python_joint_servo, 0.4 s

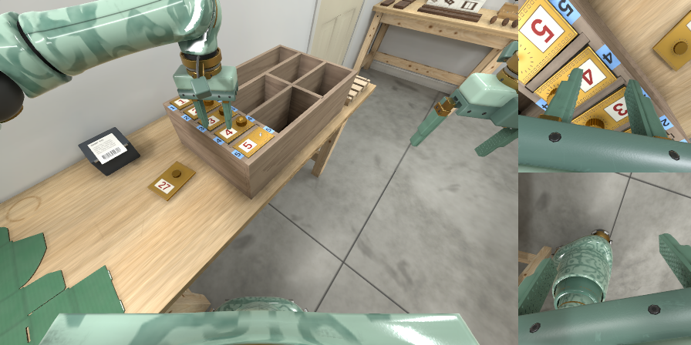R joints 100 74 -71 114 -132 135 3, 427 -373 237, 0 1 -100, -21 -98 -1, 110. L joints 106 26 -86 91 136 -119 -79, 524 100 209, -1 -1 -100, 8 100 -1, 46. Torso joints 261. Base. Head 0 54. Camera 172 0 499, 58 0 -81, 0 -100 0
right.servo_j([1.750, 1.294, -1.246, 1.991, -2.304, 2.349, 0.059])
right.gripper.move(0.110)
left.servo_j([1.856, 0.445, -1.497, 1.583, 2.366, -2.072, -1.379])
left.gripper.move(0.046)
torso.move(0.261)
base.move(0.000, 0.000, 0.000)
head.move(0.000, 0.951)

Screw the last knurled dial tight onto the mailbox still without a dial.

right.servo_j([1.751, 1.290, -1.246, 1.992, -2.305, 2.351, 0.061])
left.servo_j([1.853, 0.447, -1.495, 1.584, 2.366, -2.073, -1.386])
base.move(0.000, 0.000, 0.014)
